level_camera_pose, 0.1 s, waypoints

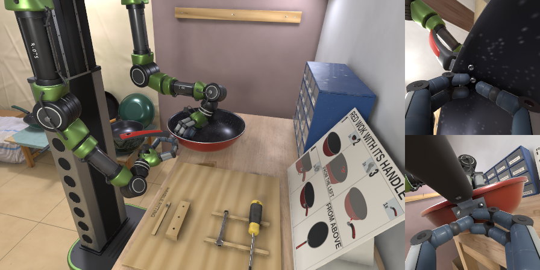R -98 510 859, 79 -34 51, 60 24 -77, 0, tips 0 -7 130, 12 8 131, -12 1 128. L -88 502 857, -69 44 -57, 14 86 49, 8, tips 0 13 129, 12 -12 130, -12 -12 131. Base. Camera 1439, 1 49 87, 100 -2 0
R475628465579466551560524423000t500500500i500500500m500500500 L478626464431544443514586549008t500500500i500500500m500500500 B500500500

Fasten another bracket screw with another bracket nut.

R476628465580466550559523423000t500507496i500490494m500498499 L478626464430544443514586549000t500492495i500505497m500506497
